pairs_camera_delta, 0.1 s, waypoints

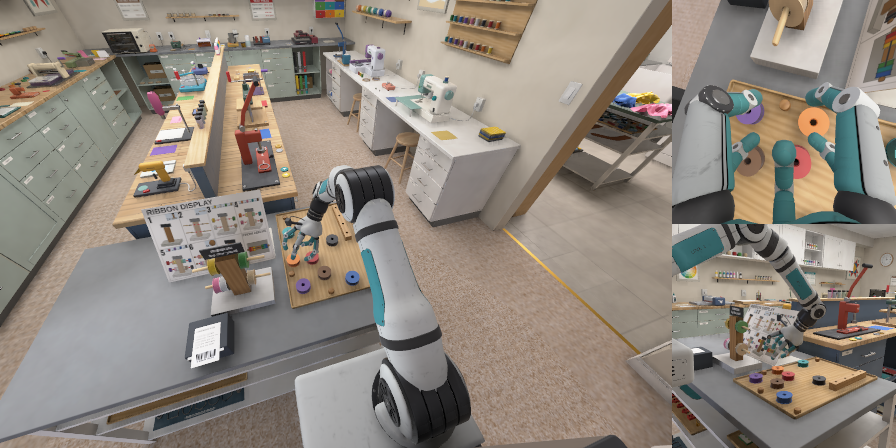R -142 109 928, -40 88 27, 26 -17 95, 60, tips 0 -53 147, 50 -17 147, 24 33 147, 13 -17 94, -38 -13 147. Base. Camera 844, 0 -70 -71

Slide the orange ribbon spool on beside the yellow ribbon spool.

position x=-18 y=-7 z=+31 rotation rx=-0.9 ry=-9.1 rz=+7.9 grip=-1 thumb thumb_x=+0 thumb_y=+0 thumb_z=+0 index index_x=+0 index_y=+0 index_z=+0 middle middle_x=+0 middle_y=+1 middle_z=+1 ring ring_x=+0 ring_y=+0 ring_z=+0 little little_x=+0 little_y=-1 little_z=+1 | base forward=+0 left=+0 turn_left=+0.0
